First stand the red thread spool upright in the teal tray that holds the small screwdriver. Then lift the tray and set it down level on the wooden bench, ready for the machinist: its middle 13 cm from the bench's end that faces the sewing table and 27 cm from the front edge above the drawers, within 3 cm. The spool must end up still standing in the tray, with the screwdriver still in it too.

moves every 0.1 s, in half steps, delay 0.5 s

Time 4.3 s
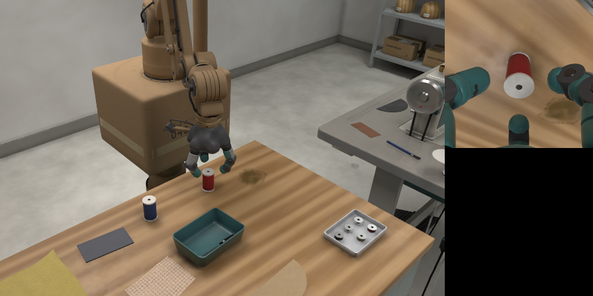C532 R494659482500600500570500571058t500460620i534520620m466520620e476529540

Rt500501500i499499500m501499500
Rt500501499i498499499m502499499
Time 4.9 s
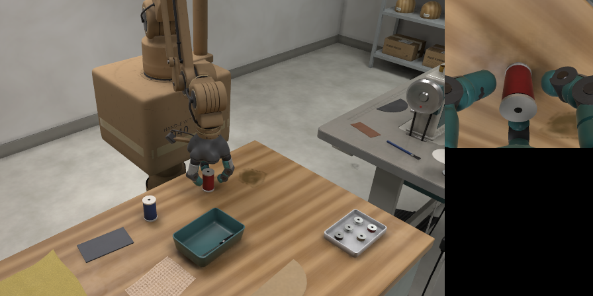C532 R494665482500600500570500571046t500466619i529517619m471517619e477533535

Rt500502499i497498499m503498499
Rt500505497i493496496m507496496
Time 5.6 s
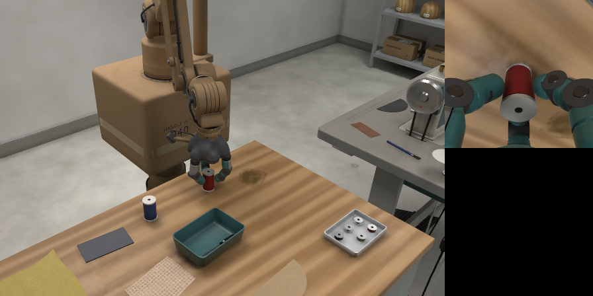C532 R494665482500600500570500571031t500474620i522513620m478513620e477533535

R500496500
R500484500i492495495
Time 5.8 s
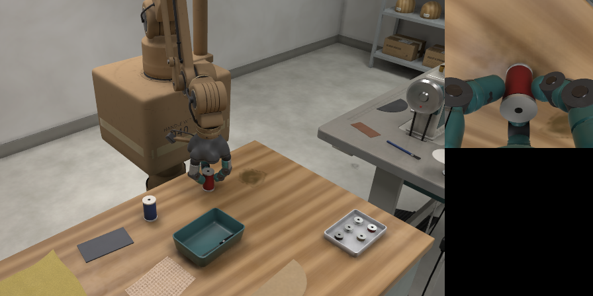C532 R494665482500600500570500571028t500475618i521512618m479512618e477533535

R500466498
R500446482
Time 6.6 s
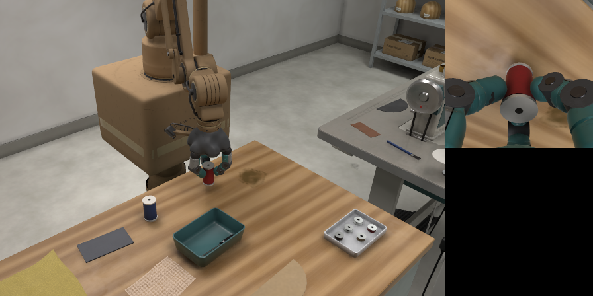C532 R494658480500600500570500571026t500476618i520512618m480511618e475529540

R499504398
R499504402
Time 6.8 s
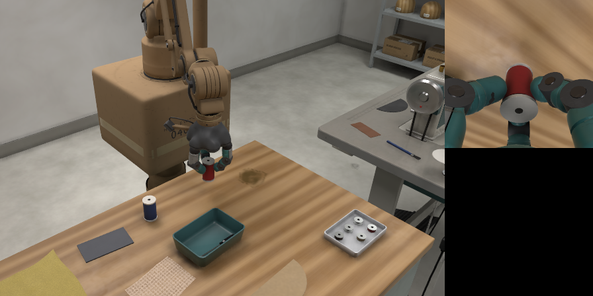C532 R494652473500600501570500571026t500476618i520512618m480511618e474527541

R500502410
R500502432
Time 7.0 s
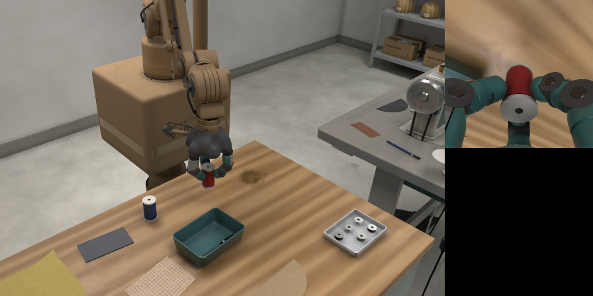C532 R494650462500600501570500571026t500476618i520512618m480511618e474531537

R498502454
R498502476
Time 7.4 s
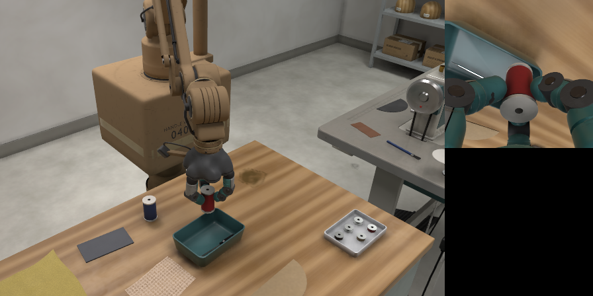C532 R494651440500600501570499571026t500476618i520512618m480511618e474542526

R500498502
R500502500
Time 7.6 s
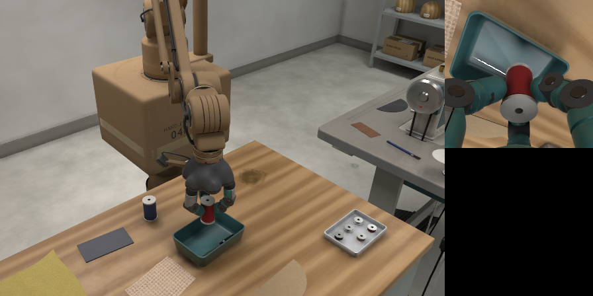C532 R495651432500600501570499571026t500476618i520512618m480511618e474547523

R500518500
R500538500
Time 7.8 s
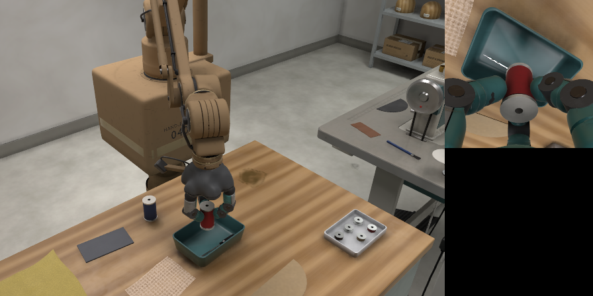C532 R494651429500600501570500571026t500476618i520512618m480511618e474549521

R500548500
R500548500
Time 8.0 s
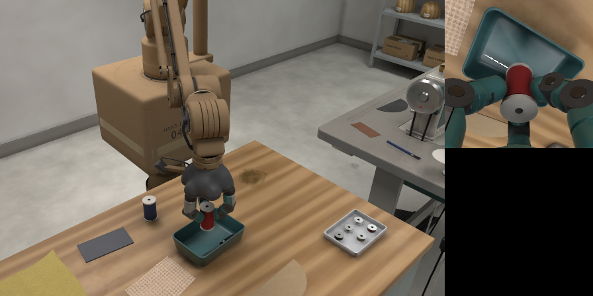C532 R494651429500600500570500571026t500476618i520512618m480511618e474549521

R500540500
R500528500
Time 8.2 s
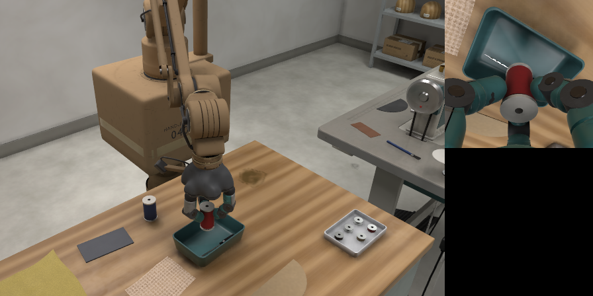C532 R494651429500600500570500571026t500476618i520512618m480511618e474549521

hold
R500502502
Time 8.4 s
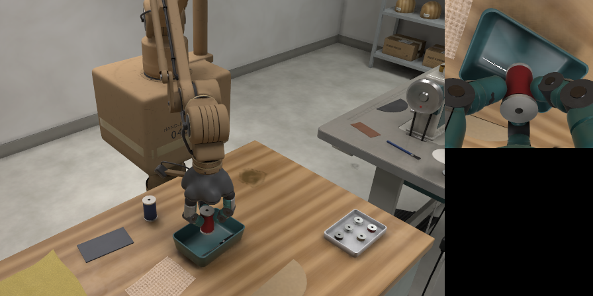C532 R494655429500600500570500571026t500476618i520512618m480511618e474551520

hold
hold
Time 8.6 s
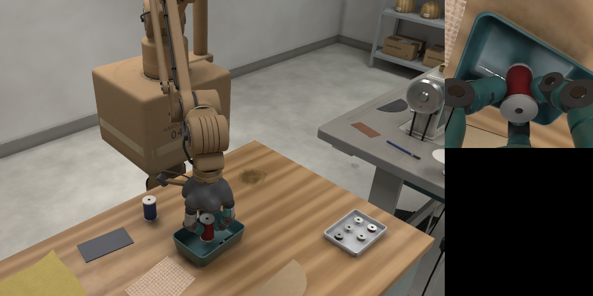C532 R494661429500600500570500571026t500476618i520512618m480511618e475555518

Rt500504498i493497496m506497497
Rt500501499i498499499m502499499
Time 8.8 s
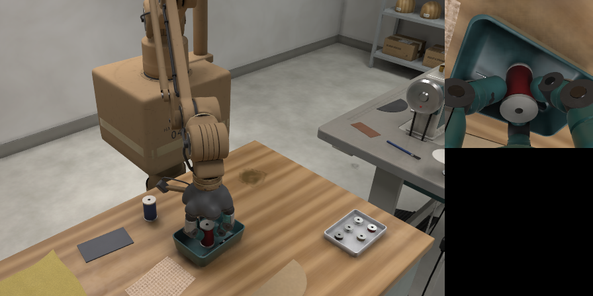C532 R494664429500600500570500571026t500476618i520512618m480511618e475557517

Rt500499500i501500500m499500500
hold
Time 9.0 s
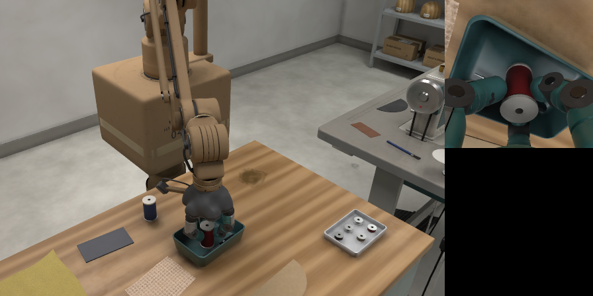C532 R494665429500600500570500571026t500476618i520512618m480511618e475557517

Rt500499500i501500500m499500500
Rt500499500
Rt500497500i503502500m497502500
Rt500496500
Rt500497500i503502500m497502500
Ri503502501m497502501
R500498500t500498501m497502501
R500488500i502501501
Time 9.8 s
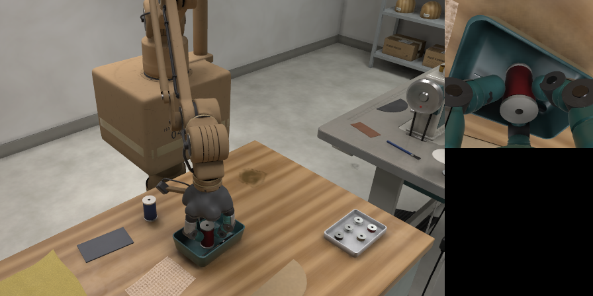C532 R494665429500600500570500571029t500474618i522512618m479512618e475557517

R500478500t500497501i503502501m497502501
R498472500t500497501m497502501
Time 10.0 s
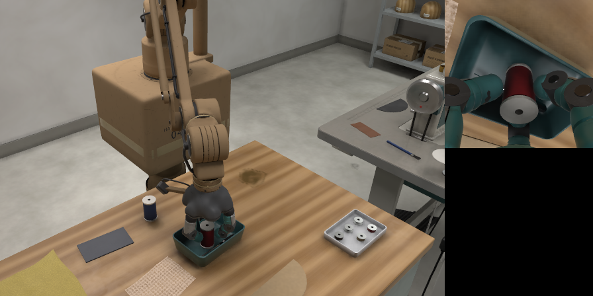C532 R494665429500600500570500571033t500472618i523513618m477513618e475557517

R498470500
R498476500t500495500i505503500m495503500
R498484498t500492500i507504500m493504500
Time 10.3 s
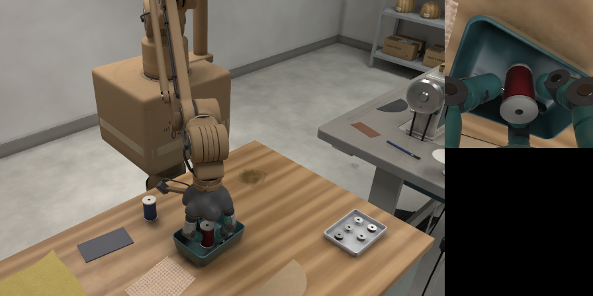C532 R494665429500600500570500571037t500471618i525514619m475514619e475557517

R498490498t500490500i509505500m491505500
R496494498t500488500i511506500m490506500
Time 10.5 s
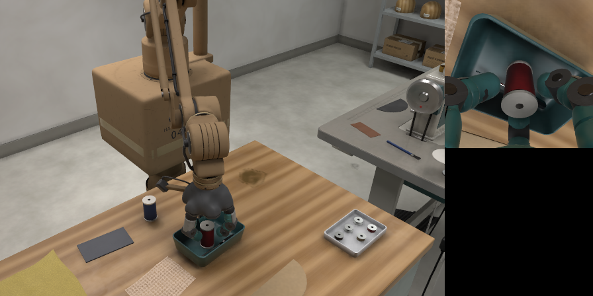C532 R494663429500600500570500571039t500470619i526515619m474515619e475556518

R496494498t500488500i511506500m489506500
R496494498t500488500i512507500m488507500
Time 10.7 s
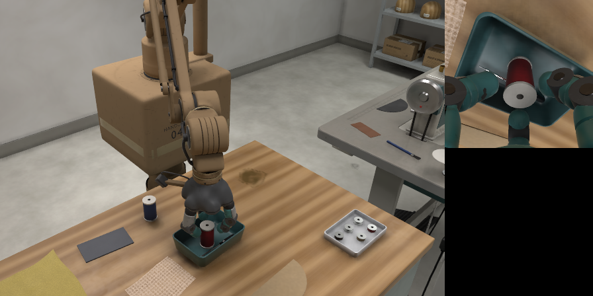C532 R494659429500600500570500571043t500468620i527516620m472516620e475554519

R496494498t500488500i512507500m488507500
R496494498t500488500i512507500m488507500
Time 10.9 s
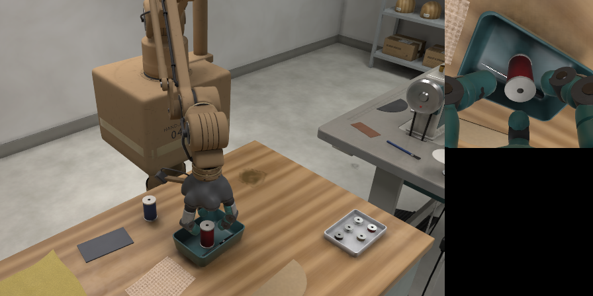C532 R494657429500600500570500571049t500465620i530517620m470517619e474553519

R498496498t500488500i511507500m489507500
Rt500488500i511506500m489506500
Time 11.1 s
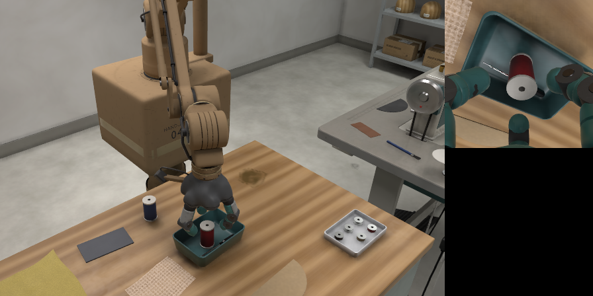C532 R494657429500600500570500571061t500458620i535520620m465520620e474553519

Rt500488500i511506500m489506500
Rt500488500i511506500m489506500
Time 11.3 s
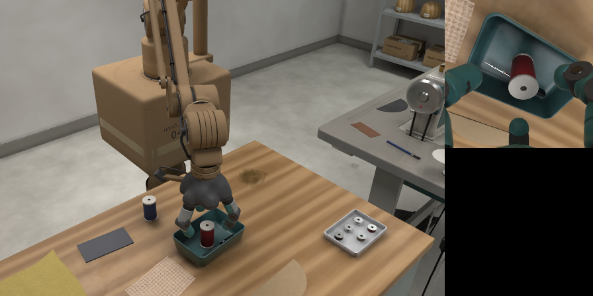C532 R493656428500600500570500571075t500451620i541524620m459524620e474552519

Rt500489499i511506499m489506499
Rt500492500i507504500m493504500
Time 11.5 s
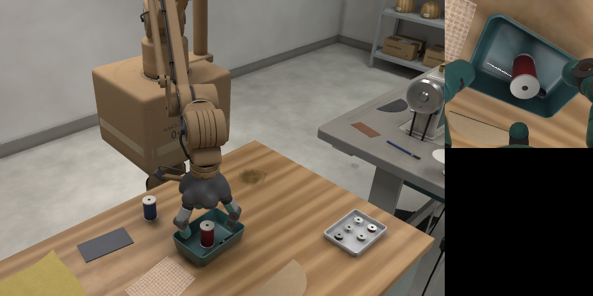C532 R493656428500600500570500571090t500444620i548528620m452528620e474552519

Ri506503499m494504499
Rt500496500
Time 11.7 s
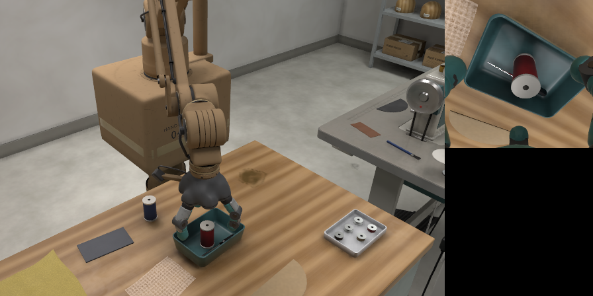C532 R493656428500600500570500571104t500437620i554531620m446531620e474552519

Ri502501500m498501500
R500502500
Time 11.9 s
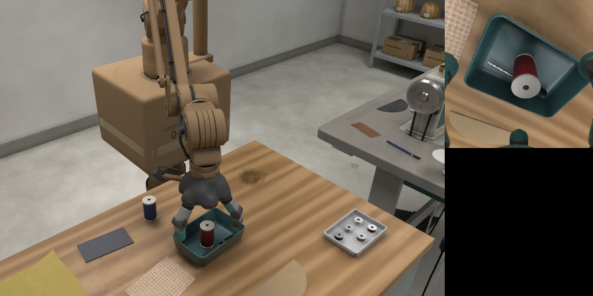C532 R493656428500600500570500571118t500430620i560535620m440535620e474552519

R500512500
R500522502
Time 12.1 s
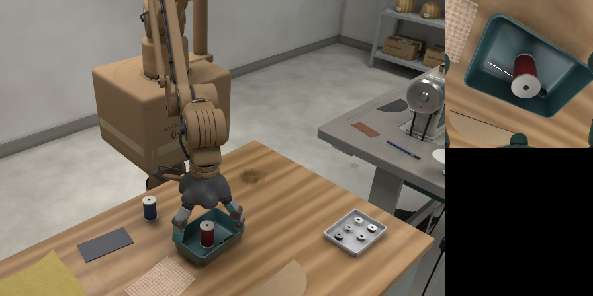C532 R493656428500600500570500571132t500424620i566538620m434538620e474552519

R500530502
R500534500
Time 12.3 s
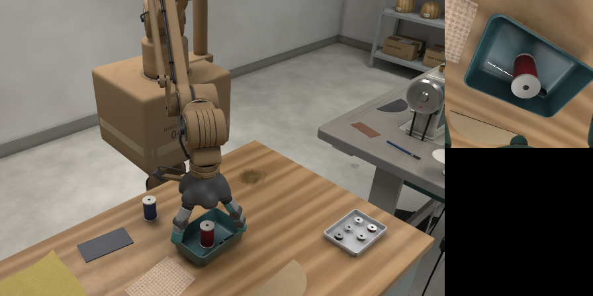C532 R493656428500600500570500571133t500421620i569540619m431540619e474552519

R500536500
R500534500t500503500i497499500m502499500
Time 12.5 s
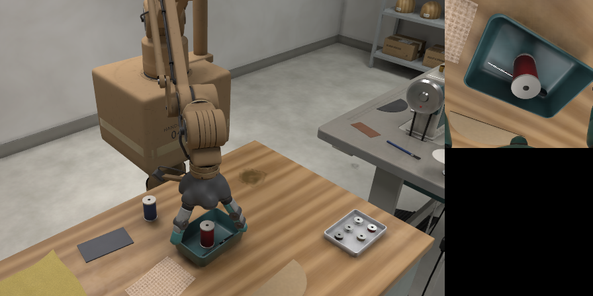C532 R493656428500600500570500571133t500420619i570540619m430540619e474552519

R500530500t500505500i496497500m504498500
R500520502t500505500m504498500
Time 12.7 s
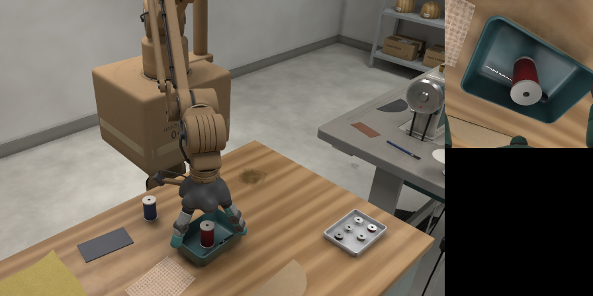C532 R493659428500600500570500571133t500420619i570540620m430540620e474554518

R500510502t500504499i497498499m503498499
Rt500501500i499499500m501499500
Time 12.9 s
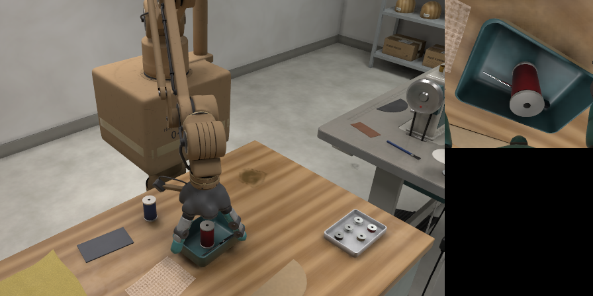C532 R493663428500600500570500571133t500420619i570540620m430540620e474556517

Rt500505501i494497502m506497502
Rt500502500i499499500m501499500
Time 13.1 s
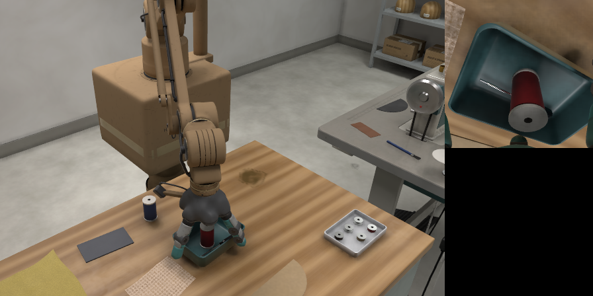C532 R493667428500600500570500571133t500421620i568539620m432539620e474559516

Rt500506500i496498500m504498500
Rt500507500i495497499m505497499
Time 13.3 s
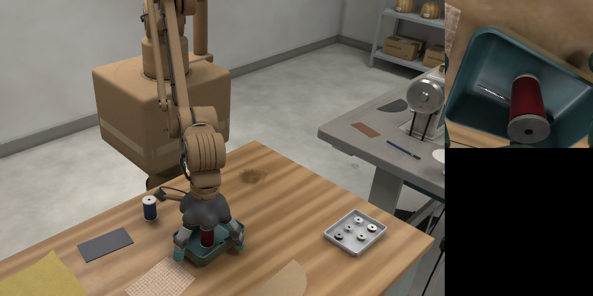C532 R493669428500600500570500571130t500425620i565538620m435538620e475560515

Rt500510500i492496499m508495499
Rt500511500i492495499m509495499
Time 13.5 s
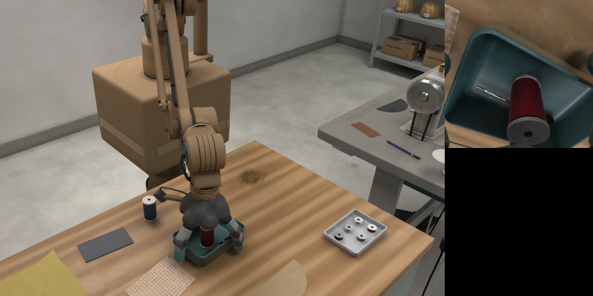C532 R493669428500600500570500571128t500426619i564537620m435537620e475560515

Rt500505500i501501500m499500500
Rt500501500i497498501m503498501
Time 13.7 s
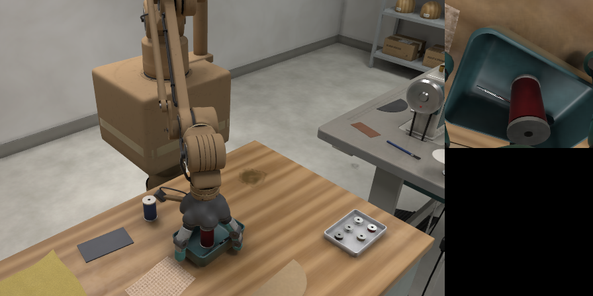C532 R493669428500600500570500571122t500428620i562536621m438536621e475560515

Rt500503501i491495502m509495502
Rt500506501i485492501m515492501
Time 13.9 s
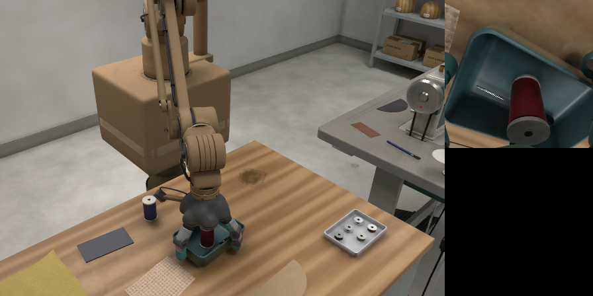C532 R493669428500600500570500571115t500432620i559534620m441534620e475560515

Rm513493501
Ri487493501
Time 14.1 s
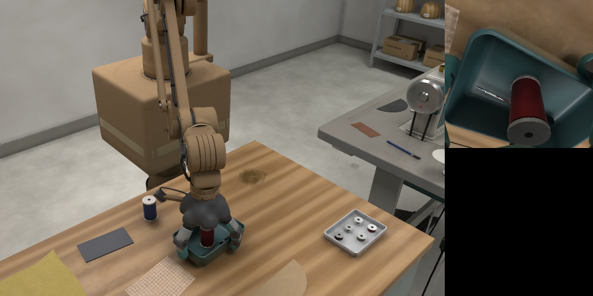C532 R493669428500600500570500571109t500437620i557533619m443533619e475560515

Ri487493501m513494501
Ri487493501m513494501
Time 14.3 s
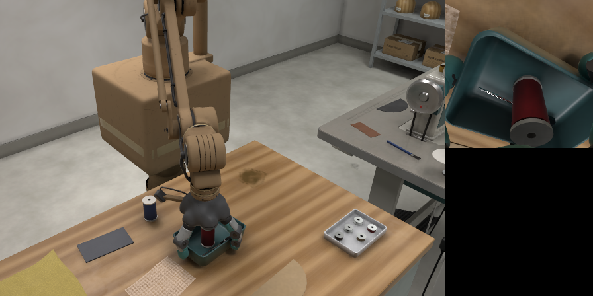C532 R493669428500600500570500571109t500437620i557533620m443533620e475560515

Ri487494501m513494501
Ri487494501m513494501
R500494500i487494501m513494501
R500480500i487494501m513494501
R506466505i487494501m513494501
R519454516i487494501m513495501
R538452529i486494501m513495501
R558468545i486494501m513495501
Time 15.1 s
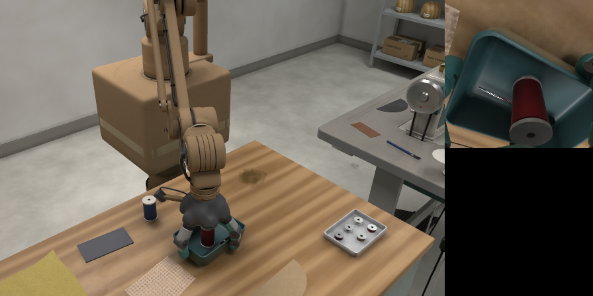C532 R493669428500600500570500571107t500439620i556532620m444532620e475560515

R573486557i486495501m513495501
R581496559i486495501m514495501
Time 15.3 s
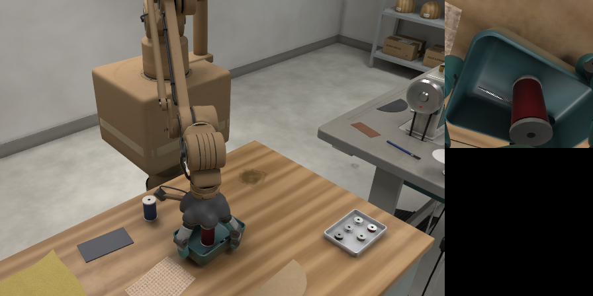C532 R493667428500600500570500571107t500439620i556532620m444532620e474559516

R581498561i486495501m514495501
R581498561i486495501m514495501
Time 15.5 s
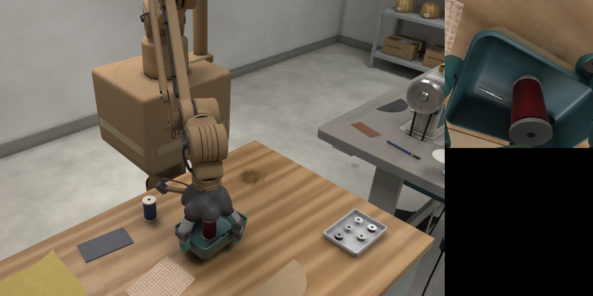C532 R495663429500600500570500571107t500439620i556532620m444532620e475556518

R581498561i486495501m514496501
R581498561i486495501m514496501
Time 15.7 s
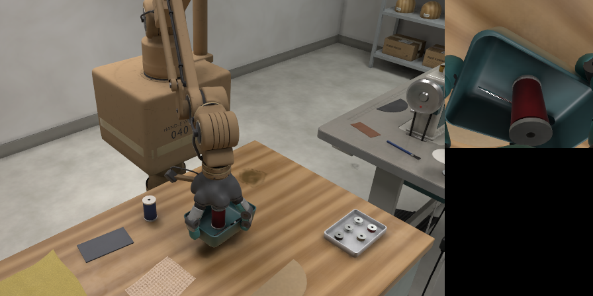C532 R501659434500600500570500571107t500439620i556532620m444532620e478551521

R579500561i486495501m514496501
R579502561i486495501m514496501
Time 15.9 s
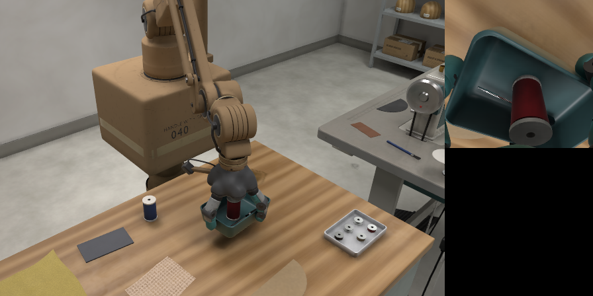C532 R510659440500600500570501571107t500439620i556532620m444532620e482548524

R577506557i486495501m514496501
R568514550i486496501m514496501
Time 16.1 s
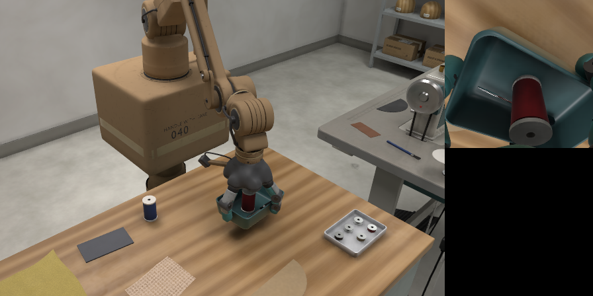C532 R518658447500600500570501571107t500439620i556532620m444532620e486546527

R551522539i486496501m514496501
R528526523i485496501m514496501
